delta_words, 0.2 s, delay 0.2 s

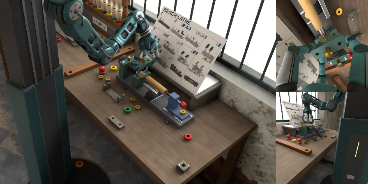R 107 927 1368, 0 100 -1, -94 0 33, 67, tips 0 -27 152, 62 36 154, -23 13 152. Base. Camera 1093, 5 64 77, 100 -7 0

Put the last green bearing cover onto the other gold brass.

R left 1 down 3 near 1 tipaway 0 close 14t499518492i481488502m519482489 B500500500
